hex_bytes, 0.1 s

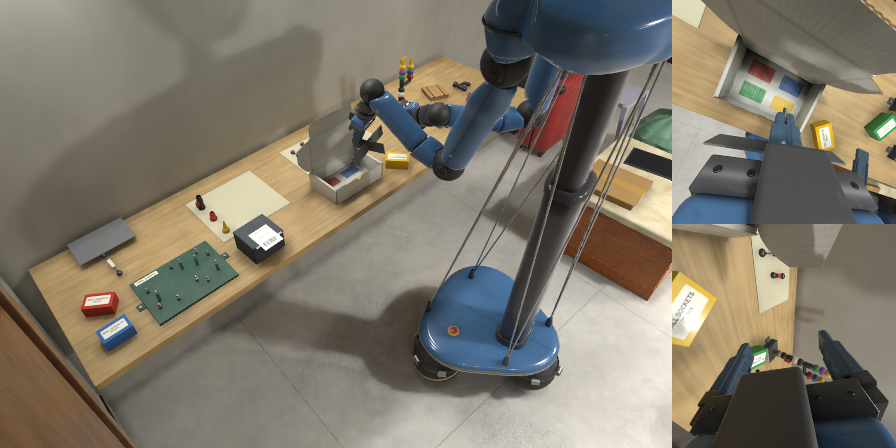R 187 998 1557, -50 50 71, -47 -84 26, 94. L 31 968 1395, -20 94 26, 53 -11 84, 2. Base. Camera 2049, -3 70 71, 100 4 0

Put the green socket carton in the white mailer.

84183D86D94282388900077A6C77D983F7D9849FFF800800800
